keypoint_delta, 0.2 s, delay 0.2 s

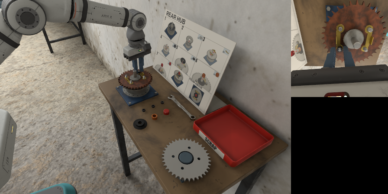R -53 509 791, 0 100 0, -81 0 -58, 18. Base. Camera 605, -3 65 76, 100 4 0

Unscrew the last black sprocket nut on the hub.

R502500501499499480502499521 B500500500
